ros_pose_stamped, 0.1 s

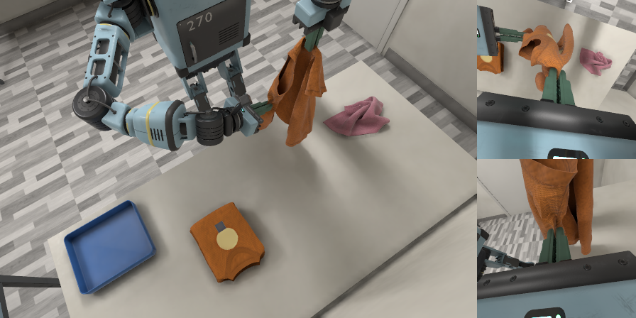R 474 -43 328, -11 91 -40, 99 10 -3, 2. L 495 65 513, -8 -1 -100, -3 100 -1, 3. Base. Camera 867 -329 999, -40 17 -90, 52 85 -7
right_pose: {position: {x: 0.4738, y: -0.0431, z: 0.3279}, orientation: {x: -0.565, y: -0.616, z: -0.358, w: 0.416}}
right_gripper: {position: 0.0024}
left_pose: {position: {x: 0.4948, y: 0.0648, z: 0.5132}, orientation: {x: 0.017, y: -0.999, z: 0.004, w: 0.042}}
left_gripper: {position: 0.0028}
base: {forward: 0.0000, left: 0.0000, turn_left: 0.000}

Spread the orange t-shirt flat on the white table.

right_pose: {position: {x: 0.4757, y: -0.0557, z: 0.3377}, orientation: {x: -0.582, y: -0.629, z: -0.338, w: 0.389}}
right_gripper: {position: 0.0000}
left_pose: {position: {x: 0.4959, y: 0.0679, z: 0.5122}, orientation: {x: 0.082, y: -0.996, z: 0.006, w: 0.046}}
left_gripper: {position: 0.0000}
